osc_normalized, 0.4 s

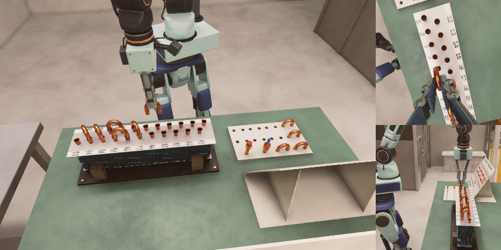R 421 -292 291, 0 1 -100, 92 -38 -1, 12. Base. Camera 909 -430 713, -60 32 -73, 48 88 -1

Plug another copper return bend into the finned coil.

[-0.025, -0.063, -0.259, 0.000, 0.000, 0.000, 0.86, 0.000, 0.000, 0.000]
